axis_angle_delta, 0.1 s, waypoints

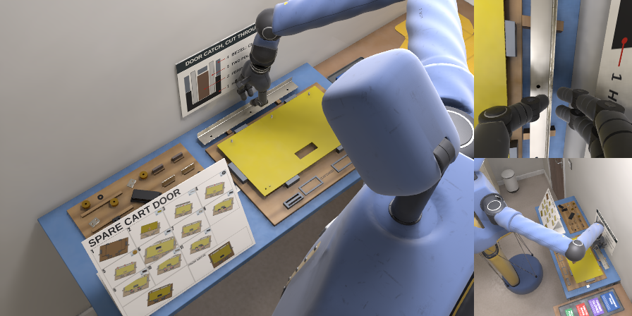R 724 -583 57, 21 -6 -98, 95 -23 22, 10, tips 0 -17 177, 15 15 178, -15 15 178. Base. Camera 17 407 1402, 36 -46 -81, -79 -62 1

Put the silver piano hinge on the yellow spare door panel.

position: 0.1 -0.1 -1.1; rotation: 0.46 0.66 -0.60 1.4; gripper: 1.0; thumb: 0.0 0.0 0.0; index: 0.0 0.0 0.1; middle: 0.0 0.0 0.0
base: 0.0 0.1 0.0
